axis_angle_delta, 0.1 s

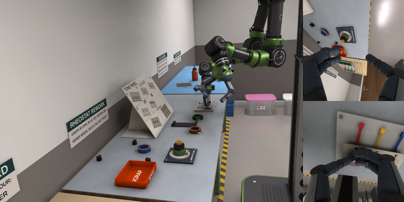R 441 31 27, 0 0 -100, 29 -96 0, 1, tips 0 -9 128, 12 8 130, -12 10 131. L 345 558 229, 31 39 -87, -94 24 -23, 56, tips 0 37 134, 12 -36 136, -12 -36 136. Base. Camera 213 1723 572, 32 -91 -28, -95 -31 -9

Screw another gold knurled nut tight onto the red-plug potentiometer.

right position: -0.1 0.0 -0.3; rotation: -0.01 0.01 -1.00 9.5; gripper: 0.0; thumb: 0.0 0.2 -0.1; index: 0.0 -0.2 -0.1; middle: 0.0 -0.3 -0.2
left position: 0.0 0.0 0.0; rotation: 0.26 -0.96 -0.05 0.1; gripper: 5.5; thumb: 0.0 -0.1 0.0; index: 0.0 0.0 0.0; middle: 0.0 0.0 0.0
base: 0.0 0.0 0.0
